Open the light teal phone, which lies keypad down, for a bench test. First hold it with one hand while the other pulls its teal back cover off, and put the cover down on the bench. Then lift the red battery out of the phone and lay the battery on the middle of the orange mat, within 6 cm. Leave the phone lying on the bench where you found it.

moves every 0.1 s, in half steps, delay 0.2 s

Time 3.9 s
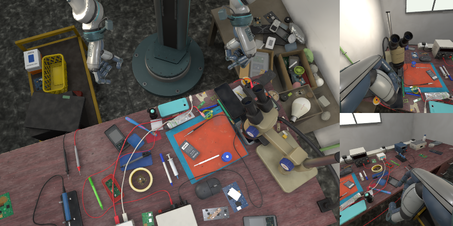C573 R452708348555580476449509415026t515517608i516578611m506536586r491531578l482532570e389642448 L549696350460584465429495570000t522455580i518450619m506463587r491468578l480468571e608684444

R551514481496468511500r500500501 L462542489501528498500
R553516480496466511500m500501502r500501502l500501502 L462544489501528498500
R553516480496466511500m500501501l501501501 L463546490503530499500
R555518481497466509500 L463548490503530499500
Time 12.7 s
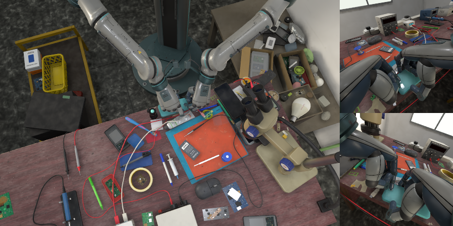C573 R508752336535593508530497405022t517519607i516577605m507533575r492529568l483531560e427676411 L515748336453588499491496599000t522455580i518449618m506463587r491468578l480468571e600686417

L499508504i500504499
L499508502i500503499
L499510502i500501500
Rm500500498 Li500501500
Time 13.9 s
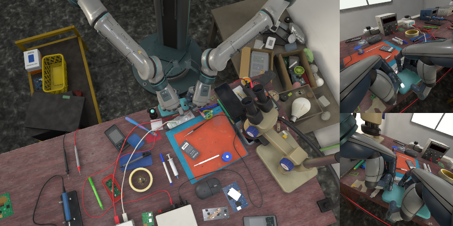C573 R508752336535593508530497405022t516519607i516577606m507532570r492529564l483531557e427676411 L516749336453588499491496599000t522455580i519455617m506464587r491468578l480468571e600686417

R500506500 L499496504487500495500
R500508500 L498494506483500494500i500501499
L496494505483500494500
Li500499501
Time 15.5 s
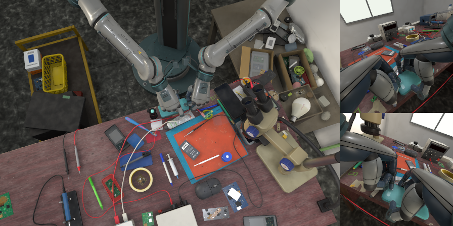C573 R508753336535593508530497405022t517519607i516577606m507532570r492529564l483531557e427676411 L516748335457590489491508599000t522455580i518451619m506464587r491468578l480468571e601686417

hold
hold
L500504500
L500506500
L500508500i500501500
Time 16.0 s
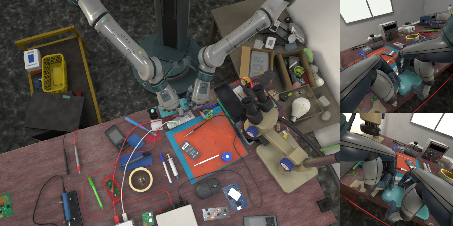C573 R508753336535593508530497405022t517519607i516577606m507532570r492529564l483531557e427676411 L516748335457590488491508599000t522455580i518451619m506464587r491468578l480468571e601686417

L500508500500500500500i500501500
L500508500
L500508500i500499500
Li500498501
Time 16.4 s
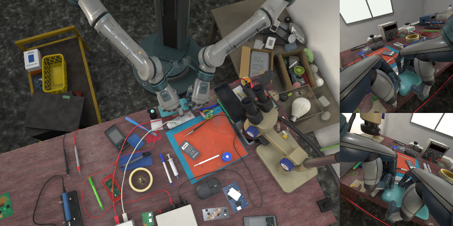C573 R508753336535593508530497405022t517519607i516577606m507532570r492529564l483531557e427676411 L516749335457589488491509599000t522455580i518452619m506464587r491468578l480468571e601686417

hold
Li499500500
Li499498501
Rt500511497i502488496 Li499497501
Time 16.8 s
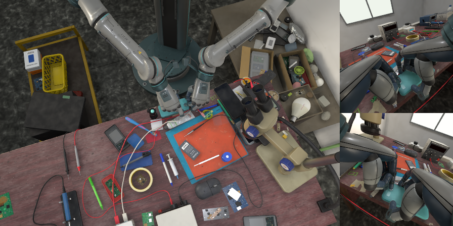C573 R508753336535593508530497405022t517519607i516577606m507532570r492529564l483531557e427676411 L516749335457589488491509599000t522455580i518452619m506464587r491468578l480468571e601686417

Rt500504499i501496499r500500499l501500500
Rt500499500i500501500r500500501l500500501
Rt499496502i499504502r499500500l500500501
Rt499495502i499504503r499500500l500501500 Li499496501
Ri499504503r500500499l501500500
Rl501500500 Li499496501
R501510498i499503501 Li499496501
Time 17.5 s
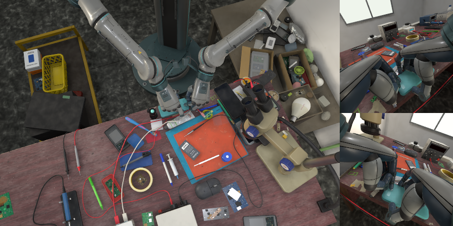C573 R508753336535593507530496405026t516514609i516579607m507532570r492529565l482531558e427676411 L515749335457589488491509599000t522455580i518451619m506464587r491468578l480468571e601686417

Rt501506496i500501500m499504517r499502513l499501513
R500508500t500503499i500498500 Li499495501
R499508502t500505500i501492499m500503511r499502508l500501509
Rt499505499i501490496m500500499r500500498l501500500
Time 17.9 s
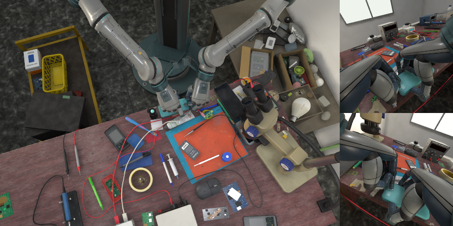C573 R508753336535593508530497405027t516516607i516582608m506533578r492530571l482531564e427677411 L515749335457589488491509599000t522455580i518451619m506464587r491468578l480468571e601686417

R499508502m500498496r500499496l502499496 Li499495501
Rt500503499i501494497m500499496r500499496
Li499494502
hold
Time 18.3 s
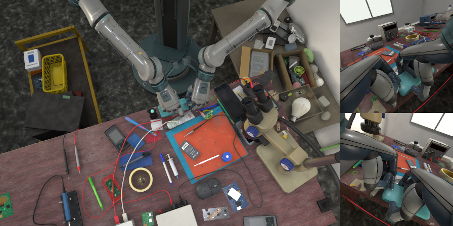C573 R508754336535593508530497405025t516518607i516580606m506534582r492530574l482531566e427677411 L515749335457589488491509599000t522455580i518452619m506464587r491468578l480468571e601686417

hold
Li499493502
R500502500
R500500500 L501508498
R500498500
R498498499t500504499i500495499l500501501
R499496497t500504499i500494499
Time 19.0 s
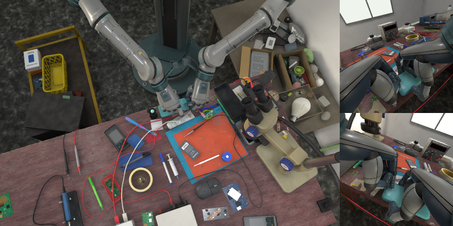C573 R508754336535593508530497405024t516518607i516578605m506534580r492530573l483531565e427676411 L515749335457589488491509599000t522455580i518452619m506464587r491468578l480468571e601686417

R499494497t500505499m500500499r500500498l501501500
R501494498t500506498i501492498r500500497l501500499 Li498492502
R500494500t500507498m500499498l501500498
Rt501508497i502491497m500499498r500499497
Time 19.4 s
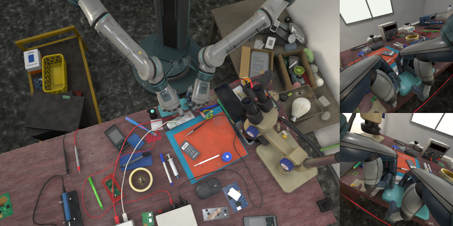C573 R508753336534594508530497405023t516519607i516578605m506534580r492530573l482531565e427676411 L515749335457589488491509599000t522455580i518452619m506464587r491468578l480468571e601686417

Rt501509497i502490497m500499497r500499497l501500499
R501502498t501507497i501493498r500500497l501500499
Rt500497500i499503503m500501502r499500501l501500502 Li499494501
Ri499505503m500503510r499502509l499501509
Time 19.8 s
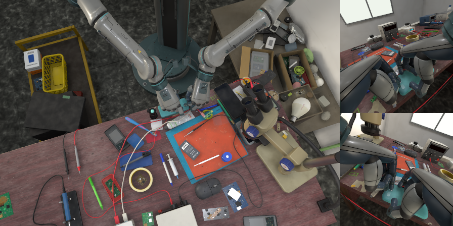C573 R508752336535593508530497405011t517526605i518569603m506533577r492529570l483531563e427675411 L515749335457589488491509599000t522455580i518450619m506464587r491468578l480468571e601686417

Rt500495501m500503510 Li499493501
L501502498500500500500i498491502
Li499497501
L501502498i500500501
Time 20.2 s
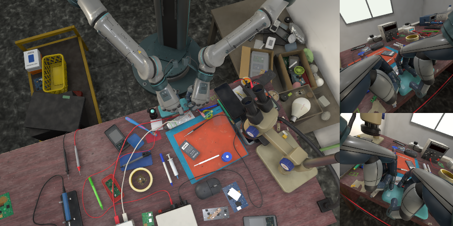C573 R508752336535593508530497405015t517524604i517572605m506535584r491531577l482531569e427676411 L515749335457589488491509599000t522455580i518450618m506464587r491468578l480468571e601686417

Li500503500
Rr500500499 Li500503499
Li501504499
Li501504498
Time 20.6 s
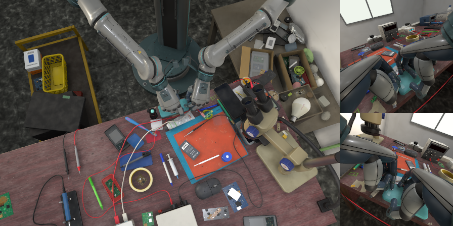C573 R508752336535593508530497405016t517523604i517572605m506536586r491531579l481532571e427676411 L515749335457589488491509599000t522455580i518449619m506464587r491468578l480468571e601686417

Li500501499
R501498498 Li500501500
R501496498 Li499498501
L502500501i500498501
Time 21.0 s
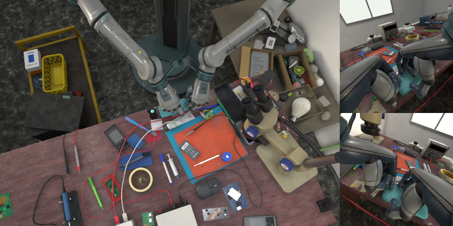C573 R508752336535593508530497405016t517523604i517572605m506536586r491532578l481532571e427676411 L515749335457589488491509599000t522455580i518453617m506464587r491468578l480468571e601686417

hold
L500500500
Rt499496501i499505500 L500500500
Rt498491503i498509503 Li499499501
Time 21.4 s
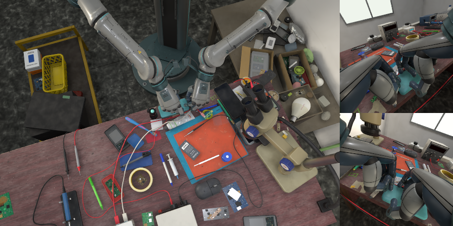C573 R508752335535593508530497405016t517523604i517572605m506536586r491532578l481532571e427675411 L516749335457589488491509599000t522455580i518451619m506464587r491468578l480468571e601686417

hold
hold
hold
R501504498 L500502500i500499500
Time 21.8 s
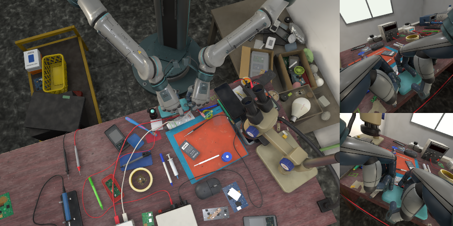C573 R508752335535593508530497405028t515516607i516580608m506536586r491532578l481532571e427675411 L516749335457589488491509599000t522455580i518450619m506464587r491468578l480468571e601686418

R501506496
R501508498 L500504500
R500508500
hold
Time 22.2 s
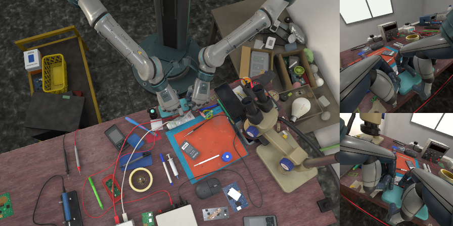C573 R509752335535593508530497405030t515514607i515581608m506536586r491532578l481532571e427676411 L516749335457589488491509599000t522455580i518450619m506464587r491468578l480468571e601686417

hold
hold
L500504500
L500506500
Ri500500499 Li499500500
L500508500
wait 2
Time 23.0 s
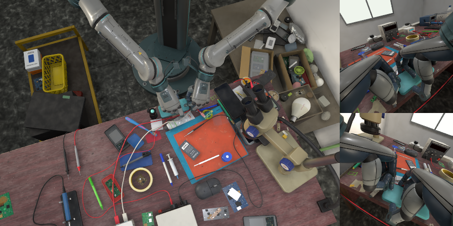C573 R509753335535593508530497405030t515514607i515581608m506536586r491532578l481532571e427677411 L516749335457589487491510599000t522455580i518450619m506464587r491468578l480468571e601686417

Rt501505498i501495498
hold
Rt501505498i501495498
hold
Rt501504499i501494498m500500499l501501499
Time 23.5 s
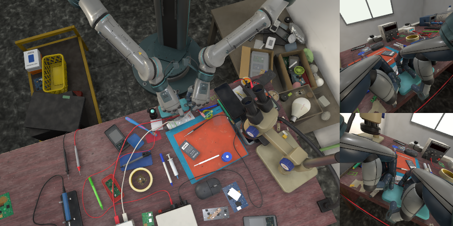C573 R508753335535593508530497405024t516518606i516578606m506536586r491532578l481532571e427677411 L516749335457589487491510599000t522455580i518450619m506464587r491468578l480468571e601686417

R501502498t501509498i502489496m500498496r500499496l502500497
R501504498t501514496i502484494l502499496
Rm500498496r500499496l502499496
Rm500498496r500499496l502499496
R501506498m500498496r500499496l501499496
Rm500499496r500499496l501499496
R501504498m500499496r500499496l501499496
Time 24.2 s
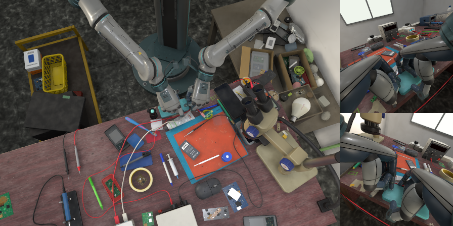C573 R508753335535593508530497405022t516519606i516578606m506534581r491530574l483531565e427677411 L516749335457589487491510599000t522455580i518450619m506464587r491468578l480468571e601686417

Rm500499496r500499496l501500497
Rm500499496r500499496
Rm500499496r500499496l500501499
hold
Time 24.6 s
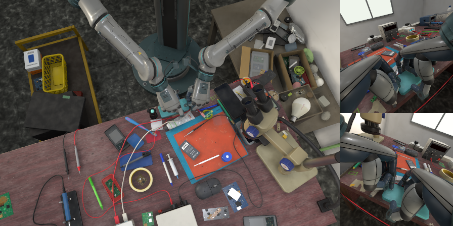C573 R508753335535593508530497405021t516519606i516578606m507532575r492529569l484530559e427677411 L516749335457589487491510599000t522455580i518450619m506464587r491468578l480468571e601686417

Rm500500497r500500496l500501499
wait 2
R501502498m500501498r500500497
R501500498
R501496496
R501494496
R501494498 L502510501
R501492498 Li500499500
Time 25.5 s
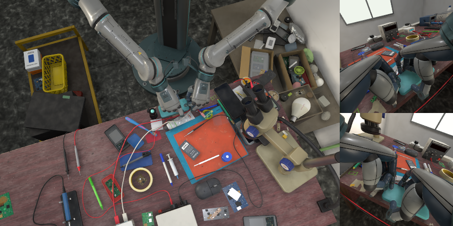C573 R509753335535593508530497405022t517519607i516578606m507532569r492528565l483531557e427677411 L516749335457589487491510599000t522455580i518451619m506464587r491468578l480468571e601686417

hold
hold
hold
hold
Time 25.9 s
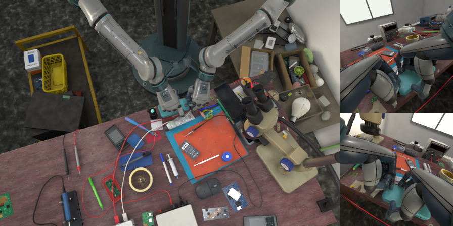C573 R509752335535593508530497405022t517519607i516577606m507532569r492528565l483531557e427676411 L516749335456589487491510599000t522455580i518451619m506464587r491468578l480468571e601686418

hold
L499500502i499498500
L501490503
R498496499 L511480504i499499500
R499496502 L525470508
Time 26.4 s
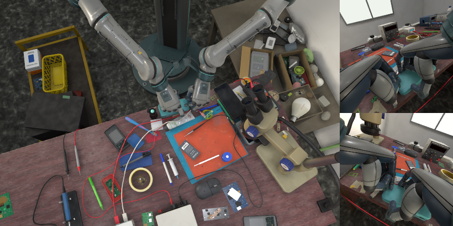C573 R509752335535593508530497405022t517519607i516577606m507532569r492528565l483531557e427676411 L516749335457589487491510599000t522455580i518450619m506464587r491468578l480468571e601686418

R501494503 L542468514i500501500
R501490503 L550470515
R500482500t499514495 L546476514
R500474500 L536482512
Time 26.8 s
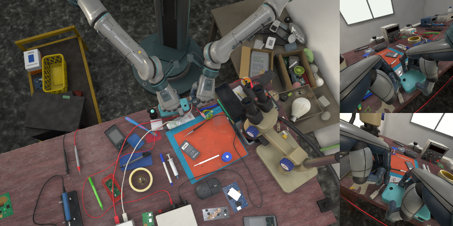C573 R509751335535593508530497405022t517519607i516577606m507532569r492528565l483531557e427675411 L521743337457589488491509599000t522455580i518449620m506464587r491468578l480468571e604686424

R500460500500502500500 L523486508
R496444499500506500500 L513490505
R482430492501514498500
R465426486501520496500
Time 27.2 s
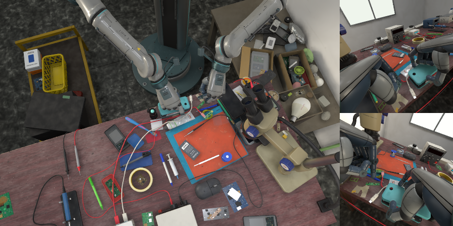C573 R509745335535593508529497404022t516519607i516578606m507532569r492528565l483531557e426672412 L529739340457589488491509599000t522455580i518450619m506464587r491468578l480468571e606685434

R444438472499528496500
R426460462499532496500
R417482459499532496500e480474514
R414492456499532496500
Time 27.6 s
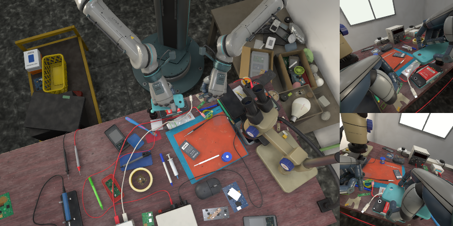C573 R501729331538593502514496401022t516519607i516578606m507532569r492528565l483531557e422662415 L530738340457589488491509599000t522455580i518450619m506464587r491468578l480468571e607685434

R410496454499534496500
R412500455499532497500
R410502454499530497500
R414506456499530496500
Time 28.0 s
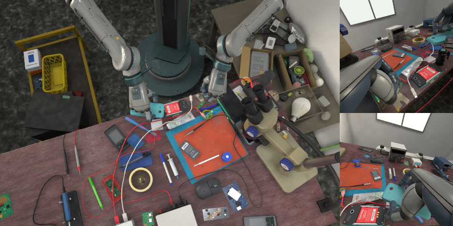C573 R483727322541591492489496401022t516519607i516578606m507532569r492528565l483531557e417658418 L530738340457589488491509599000t522455580i518450619m506464587r491468578l480468571e607685434

R412508455499530496500
R412510455499530497500
R412512455499530497500
R416518456499528497500
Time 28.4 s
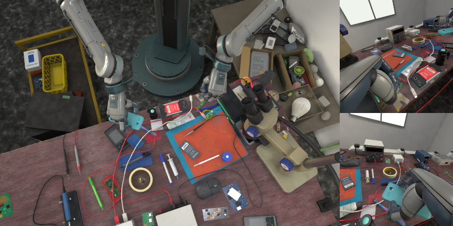C573 R463728311540590482467496406022t516519607i516578606m507532569r492528565l483531557e414660418 L530738340457589488491509599000t522455580i518450619m506464587r491468578l480468571e607685434

R416524454499528496500
R420532456499526496500
R427548460499522497500
R434560465498518499500
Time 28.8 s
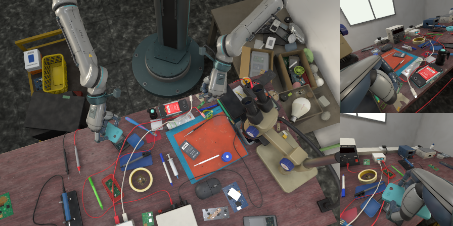C573 R444731301538588473447497415022t516519607i516578606m507532569r492528565l483531557e414667416 L530738340457589488491509599000t522455580i518450619m506464587r491468578l480468571e607685434

R452562473498512499500
R465556479498508499500
R475544485498506499500
R482532490
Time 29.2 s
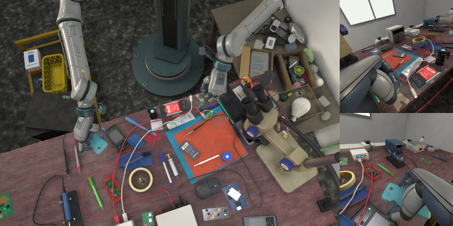C573 R429743294536588468436498423022t516519607i516578606m507532569r492528565l483531557e418681413 L530738340457589488491509599000t522455580i518450619m506464587r491468578l480468571e607685434

R489518494t499514494i503485495
hold
hold
hold
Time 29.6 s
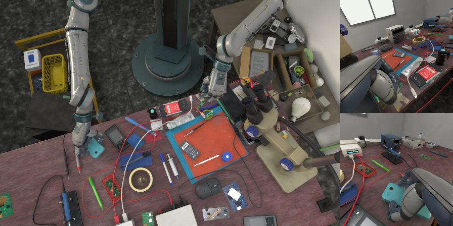C573 R425751292535587467434498425022t516519607i516578606m507532569r492528565l483531557e423691412 L530738340457589488491509599000t522455580i518450619m506464587r491468578l480468571e607685434

hold
hold
Re495510502
hold
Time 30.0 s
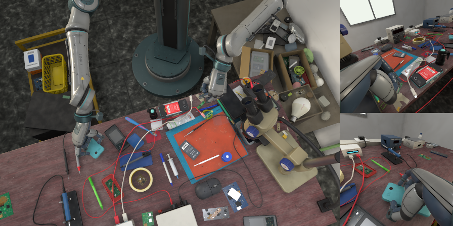C573 R425750292535587466434497425021t515520607i517578606m507532569r492528565l483531557e423691412 L530738340457589488491509599000t522455580i518450619m506464587r491468578l480468571e607685434

R498500499500502500500e497512503
Re499514504
hold
Re499512504
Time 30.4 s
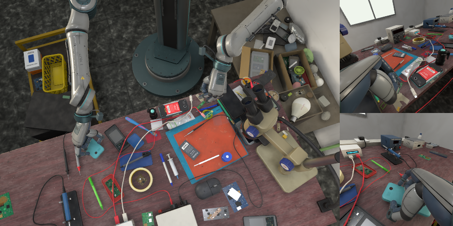C573 R425750291535587466434497425021t515520607i517579606m507532569r492528565l483531557e422693412 L530738340457589488491509599000t522455580i518450619m506464587r491468578l480468571e607685434

R500502500
R498506499
R500508500
R501510503t501513495
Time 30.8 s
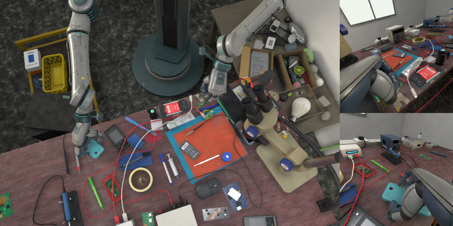C573 R425751291535587466434497425021t515520607i517579606m507532569r492528565l483531557e422696413 L530738340457589488491509599000t522455580i518450619m506464587r491468578l480468571e607685434

R502512501
R500512500
R500512500
R500512500
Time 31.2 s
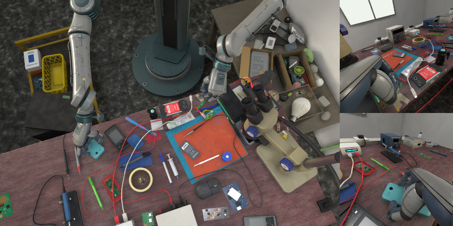C573 R425753292535587466434497425021t516520607i517578606m507532569r492528565l483531557e423697413 L530738340457589488491509599000t522455580i518450619m506464587r491468578l480468571e607685434

R500500500
hold
hold
hold
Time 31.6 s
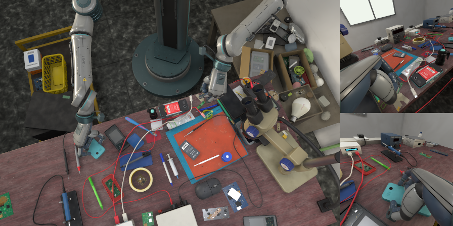C573 R425754292535587466434497425021t516520607i517578606m507532569r492528565l483531557e425698412 L530738340457589488491509599000t522455580i518450619m506464587r491468578l480468571e607685434

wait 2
Rt501512496
Rt500506498i500492498r500500499l501500500
Rt500499500i500500501r500500499l500500499
Rt500498501i500503504r499500500l500500501
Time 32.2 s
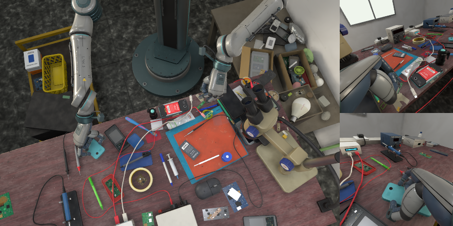C573 R425754292535587466434497425021t516520607i517578606m507532569r492528565l483531557e425697413 L530738340457589488491509599000t522455580i518450619m506464587r491468578l480468571e607685434

Rt499495502i500505507r499500500l500500501
Rt498491506i499506509m500500505r500500503l500500502
Rt499493505i499506508m500501511r500500505l500500508
Ri498504504m500503512r500502508l500500506
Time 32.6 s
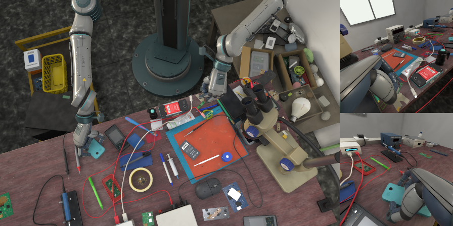C573 R425754292535587466434497425027t516516608i517582612m507532570r492528565l483531557e424697412 L530738340457589488491509599000t522455580i518450619m506464587r491468578l480468571e607685434

Rt500498502i498502499m500503510r500502507l500501509
R500500500t500499501i498501497m500503507r500501503
R500492500i498500496r500501503l500501506
R502476501i500499498m500501503r499501503
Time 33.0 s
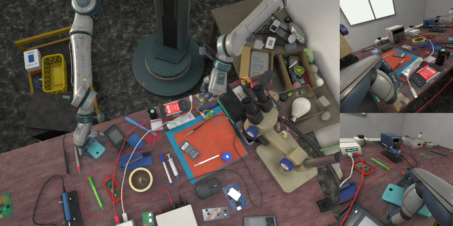C573 R425753292535587466434497425036t515510613i515586616m507535584r492530574l482531566e424697413 L530738340457589488491509599000t522455580i518450619m506464587r491468578l480468571e607685434

R503456503
R502444511l500501502
R507436522
R509440530502500501500
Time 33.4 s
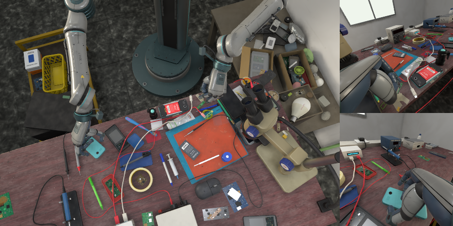C573 R425747292535587466434497425036t515510613i515585614m507536587r491531578l482532569e419694413 L530738340457589488491509599000t522455580i518450619m506464587r491468578l480468571e607685434

R512454534
R511472525
R505488510
R501500503
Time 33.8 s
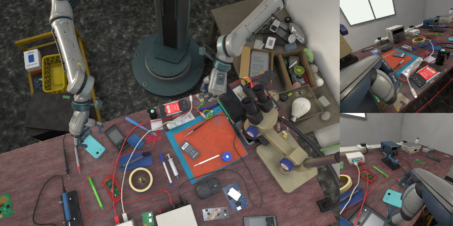C573 R428736298534588466433497425036t515510613i515585614m507536587r491531578l482532570e406685417 L530738340457589488491509599000t522455580i518450619m506464587r491468578l480468571e607685434

R500502500500500500500
R500500500
hold
Lt499500503i500497501
